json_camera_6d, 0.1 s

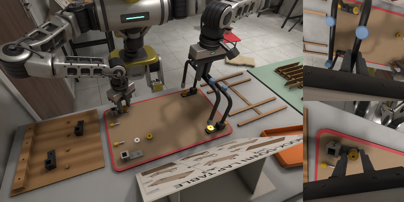R -121 27 742, 2 69 72, 65 -56 52, 33. L 182 -90 601, 2 69 72, -95 24 -21, 13. Base. Camera 591, -2 -69 -72
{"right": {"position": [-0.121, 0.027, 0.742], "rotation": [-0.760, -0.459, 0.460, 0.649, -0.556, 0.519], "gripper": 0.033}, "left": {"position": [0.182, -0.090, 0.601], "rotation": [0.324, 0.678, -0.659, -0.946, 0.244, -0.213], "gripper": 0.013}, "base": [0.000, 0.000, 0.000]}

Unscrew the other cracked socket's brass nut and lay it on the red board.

{"right": {"position": [-0.121, 0.027, 0.742], "rotation": [-0.375, -0.664, 0.647, 0.927, -0.281, 0.248], "gripper": 0.033}, "left": {"position": [0.182, -0.091, 0.601], "rotation": [0.324, 0.678, -0.660, -0.946, 0.245, -0.213], "gripper": 0.000}, "base": [0.000, 0.000, 0.000]}
